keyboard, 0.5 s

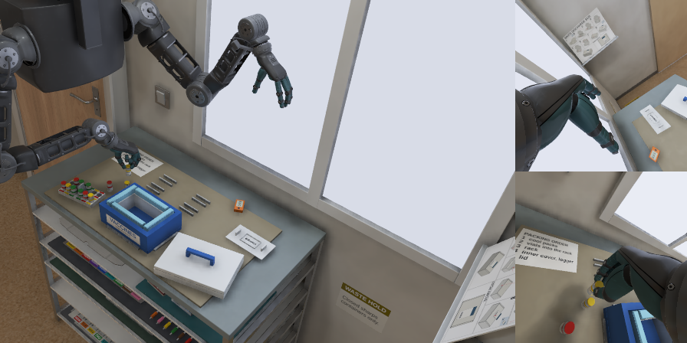R -379 1148 1482, 0 100 1, 89 0 46, 11, tips 15 34 124, 24 60 125, 6 60 125, -10 41 57. L 116 744 1380, 0 100 0, -77 0 63, 96, tips 15 12 123, 21 -106 124, 4 -106 125, -13 -107 122. Base. Camera 1270, 6 60 79, 99 -11 0

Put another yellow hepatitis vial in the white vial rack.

R> a95 s55 q13 x11 thumb -1 0 0 ring 0 1 -2
